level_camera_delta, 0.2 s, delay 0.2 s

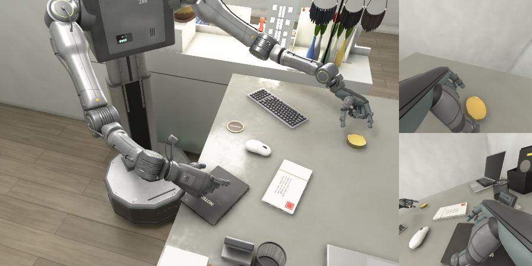R 58 855 697, 52 62 59, 75 0 -66, 62, tips 18 1 148, 18 110 149, 7 52 89, -12 48 79, -26 46 71. L 659 880 989, -2 66 -75, -100 0 3, 63, tips 18 0 148, 18 -110 150, 8 -52 88, -12 -48 79, -25 -46 71. Camera 944, 0 69 73, 100 -1 0

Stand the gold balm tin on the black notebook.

R500500500500500500501t500500500i500500500m500500500r500500500l501500500 L499507479505500499500t500500500i500500500m500500500r500500500l500500500
